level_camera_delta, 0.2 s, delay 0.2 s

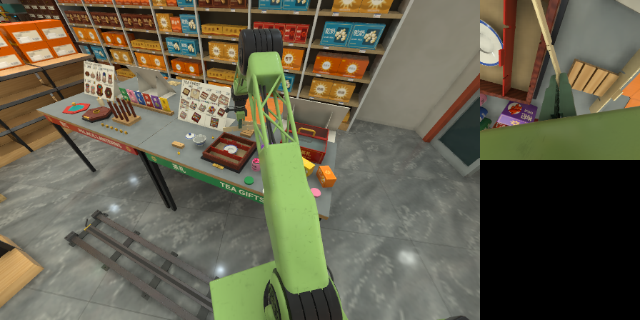R 0 660 1005, 1 100 0, -14 0 99, 3. Base. Head -16 43. Camera 746, 0 69 73, 100 0 0

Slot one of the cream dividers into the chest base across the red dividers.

R461492453499465499497 B500500500
